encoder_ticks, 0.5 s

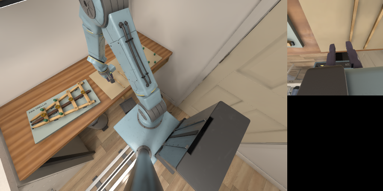R joints 9 27 14 128 -22 30 2, 448 20 969, 0 0 -100, 13 -99 0, 25. Torso joints 579. Base. Camera -17 140 1545, 30 -32 -90, -72 -69 0
2146,2354,2210,3507,1793,2392,2073,25,579,0,0,2048

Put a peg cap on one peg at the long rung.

2402,2364,2214,3502,1783,2389,1831,25,579,0,0,2048
